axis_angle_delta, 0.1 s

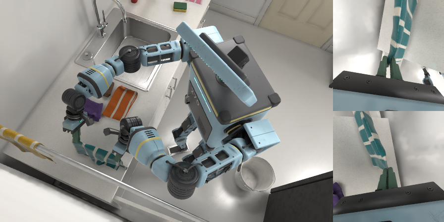R 660 -39 1116, 25 47 -84, 57 63 52, 3. L 511 93 1084, 43 29 -85, -58 -63 -51, 11. Base. Camera 472 400 2173, -21 -38 -90, -94 34 7

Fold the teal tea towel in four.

right position: -0.8 -1.0 -2.4; rotation: 0.00 1.00 0.00 0.4; gripper: 0.1
left position: -0.7 -0.8 -2.2; rotation: -0.54 0.84 0.00 0.8; gripper: 0.7
base: 0.0 0.0 0.0
